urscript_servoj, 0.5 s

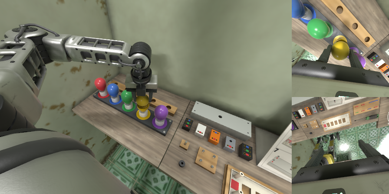R joints 13 124 20 122 -44 97 -143, 265 -305 1212, 0 0 -100, 0 -100 0, 110. L joints 86 61 -93 122 -103 85 -88, 390 245 951, 12 7 -99, 50 -87 0, 53. Torso joints 443. Base. Head 33 46. Camera 108 44 1318, 58 38 -72, 55 -84 0
servoj([0.2259, 2.1648, 0.3480, 2.1229, -0.7600, 1.6984, -2.4952]) # right
rq_move(0) # right
servoj([1.4985, 1.0664, -1.6298, 2.1318, -1.8012, 1.4903, -1.5401]) # left
rq_move(132) # left
set_torso([0.443])
set_base([0.000, 0.000, 0.0000])
set_head([0.5779, 0.7985])

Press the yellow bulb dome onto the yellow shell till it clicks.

servoj([0.2259, 2.1639, 0.3471, 2.1243, -0.7611, 1.6972, -2.4945]) # right
servoj([1.4865, 1.0625, -1.6484, 2.1246, -1.8223, 1.4652, -1.5374]) # left
rq_move(147) # left
set_head([0.5768, 0.7982])
